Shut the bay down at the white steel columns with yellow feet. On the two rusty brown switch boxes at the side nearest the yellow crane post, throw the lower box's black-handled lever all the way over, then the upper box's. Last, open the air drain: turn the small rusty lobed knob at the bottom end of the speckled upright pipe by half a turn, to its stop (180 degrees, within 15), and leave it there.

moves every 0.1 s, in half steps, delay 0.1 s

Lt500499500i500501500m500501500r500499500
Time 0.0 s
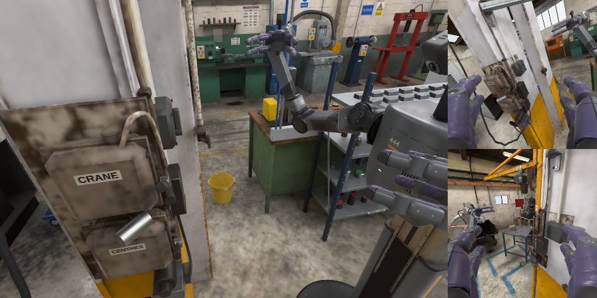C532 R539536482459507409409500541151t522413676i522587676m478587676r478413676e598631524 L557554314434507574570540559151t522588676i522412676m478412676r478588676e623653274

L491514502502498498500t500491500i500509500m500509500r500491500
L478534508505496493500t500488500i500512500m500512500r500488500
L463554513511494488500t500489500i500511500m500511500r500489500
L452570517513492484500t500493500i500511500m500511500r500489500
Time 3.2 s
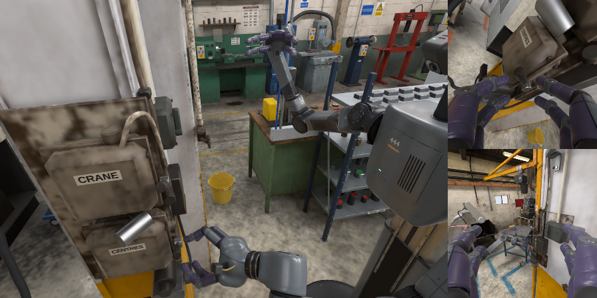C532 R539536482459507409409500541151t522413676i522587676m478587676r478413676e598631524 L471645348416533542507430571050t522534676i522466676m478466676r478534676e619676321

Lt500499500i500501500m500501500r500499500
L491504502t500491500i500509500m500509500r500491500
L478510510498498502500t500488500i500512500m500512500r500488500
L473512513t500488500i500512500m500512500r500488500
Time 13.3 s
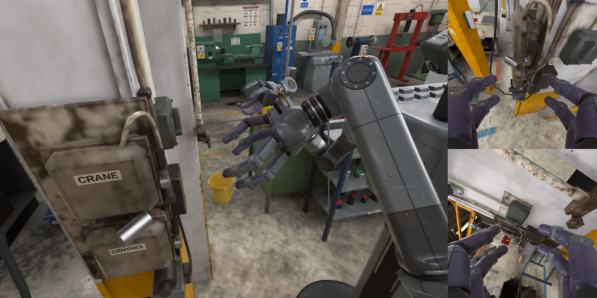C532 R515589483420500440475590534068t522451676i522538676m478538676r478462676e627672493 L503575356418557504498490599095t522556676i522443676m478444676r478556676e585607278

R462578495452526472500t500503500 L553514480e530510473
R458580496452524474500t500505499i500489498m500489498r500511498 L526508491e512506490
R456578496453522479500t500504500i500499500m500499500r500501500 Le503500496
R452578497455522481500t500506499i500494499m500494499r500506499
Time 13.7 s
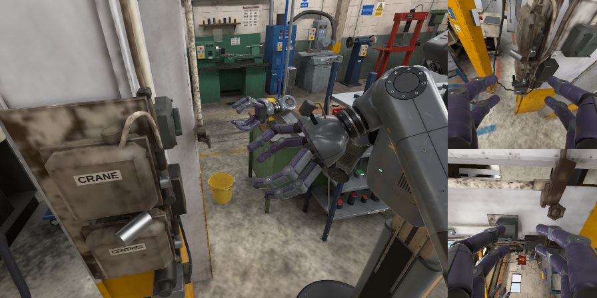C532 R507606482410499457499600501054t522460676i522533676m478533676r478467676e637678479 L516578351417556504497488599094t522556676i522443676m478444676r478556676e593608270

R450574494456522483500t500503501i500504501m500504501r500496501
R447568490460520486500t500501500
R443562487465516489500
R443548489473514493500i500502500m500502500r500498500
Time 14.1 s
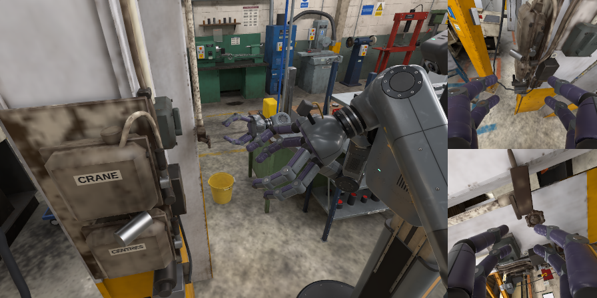C532 R495622481404500472509594467048t522466676i522533676m478533676r478467676e640682465 L515578352418557504497489599094t522556676i522443676m478444676r478556676e592608270

R447536490479512494500
R454520493489506496500
R466510496496502499500
R482502497 L502500500
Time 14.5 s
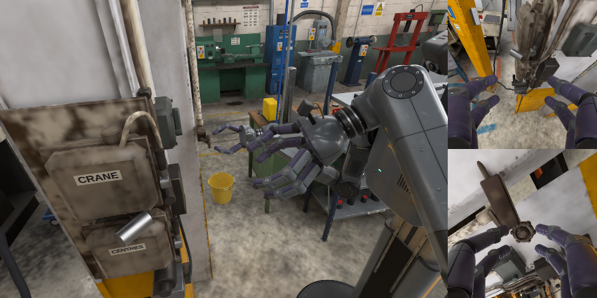C532 R484631479402500480510586451050t522466676i522534676m478534676r478466676e635683459 L515578352418557504497488599094t522556676i522443676m478444676r478556676e592608270

R494500499
hold
hold
hold
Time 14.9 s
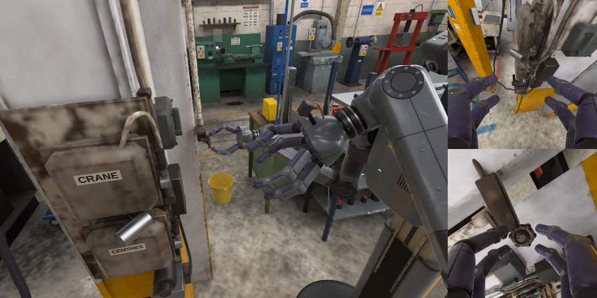C532 R481631478402500480510586450050t522466676i522534676m478534676r478466676e632683459 L515578352418557504497488599094t522556676i522443676m478444676r478556676e592608270

hold
R490500498t500504500i500495500m500495500r500505500
R482500497
R484500497500502498500t500504500i500495500m500495500r500505500
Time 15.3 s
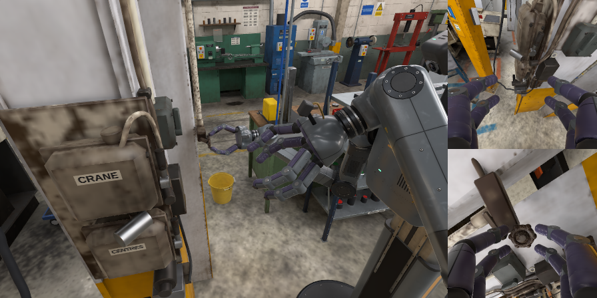C532 R480631478402500480510586451045t522468676i522532676m478532676r478468676e632683459 L515578352418557504497488599094t522556676i522443676m478444676r478556676e592608270

R490502498t500504500i500495500m500495500r500505500
R496500499500500500500t500504500i500495500m500495500r500505500
Rt500504500i500495500m500495500r500505500
Rt500504500i500495500m500499500r500500499
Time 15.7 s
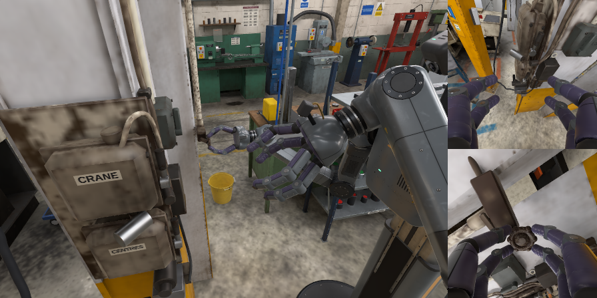C532 R478631478402500481510586450035t522472676i522527676m478527676r478473676e630683459 L515578352418557504497488599094t522556676i522443676m478444676r478556676e592608270

Rt500503499i500494498m500494498r500506498
Rt500507498i500488496m500487496r500513496
R500498500502500500500t500511496i500482493m500482493r500518494
R500498500512500502500i500483494m500483494e500500502
R500498500526500505500
R500498500549500509500r500517495
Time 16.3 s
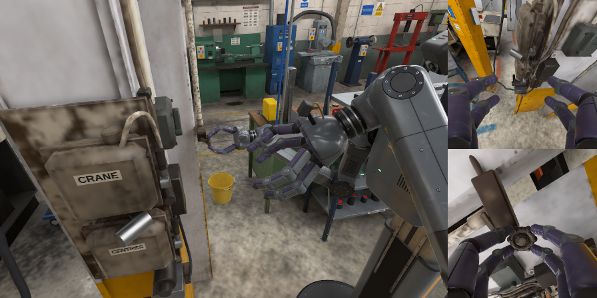C532 R478631478402500481509588454032t522474675i522525676m478525675r478474675e630683459 L515578352418557504497488599094t522556676i522443676m478444676r478556676e592608270

R500498500571500512500
R502500500589500515500
R502500500600500519500e530478577
R500500500604498518500
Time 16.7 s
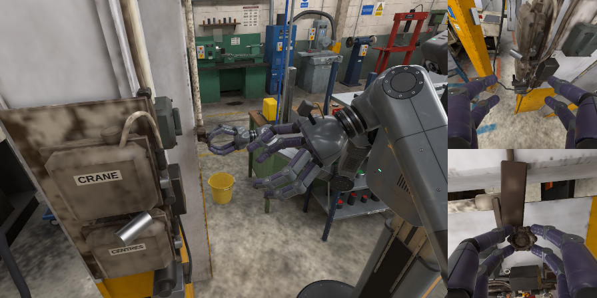C532 R478631478402500481500600503031t522475675i522525676m478525675r478474675e634681471 L515578352418557504497488599094t522556676i522443676m478444676r478556676e592608270

R500500500604500518500
R500500500604500518500
R500500500604500518500
R500500500604500518500e521438590
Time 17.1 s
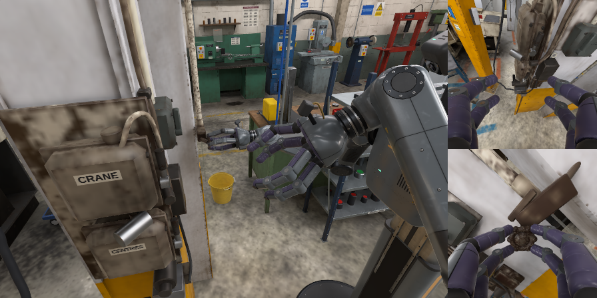C532 R478631478402500481486566573031t522475675i522525676m478525675r478474675e640673491 L515578352418557504497488599094t522556676i522443676m478444676r478556676e592608270

R500500500604498518500e517430589
R500502500604498518500
R500502500604500518500
R500502500602500518500
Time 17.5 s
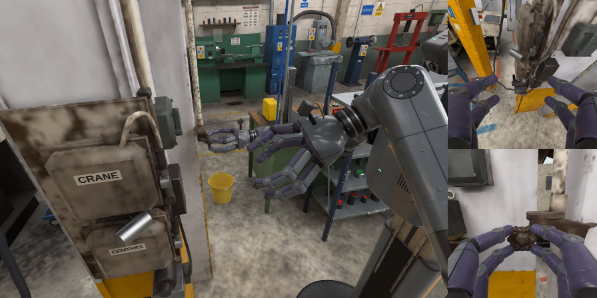C532 R478631478402500481481491598031t522474675i522525676m478525675r478474676e643658510 L515578352418557504497488599094t522556676i522443676m478444676r478556676e592608270

R500502500597500517500
R500502500583500514500
R500500500565500511500
R500500502548500507500
